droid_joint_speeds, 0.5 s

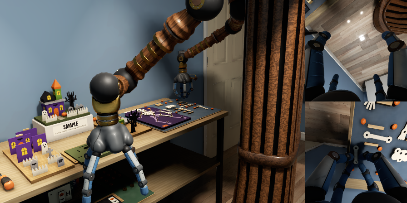R joints 73 82 -120 79 86 -59 -29, 602 -638 58, 0 0 -100, 79 62 0, 29, tips 0 -24 179, 24 0 179, 0 25 179, -25 0 179. L joints -2 51 105 127 -50 -102 -35, 217 618 127, 0 0 -100, 0 -100 0, 195, tips 0 110 179, 110 0 179, 0 -110 179, -110 0 179. Torso joints 481. Base. Camera -286 1164 559, 52 -81 -26, -85 -53 -4

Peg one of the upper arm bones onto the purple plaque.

[-0.02, -0.09, -0.02, -0.09, -0.05, 0.04, -0.03, 0.85, 0.000, 0.000, 0.000, 0.000, 0.000, 0.000, 0.000, 0.000, 0.000, 0.000, 0.000, 0.000, 0.00, 0.00, 0.00, 0.00, 0.00, 0.00, 0.00, 0.00, 0.000, 0.000, 0.000, 0.000, 0.000, 0.000, 0.000, 0.000, 0.000, 0.000, 0.000, 0.000, 0.000, 0.000, 0.000, 0.000]
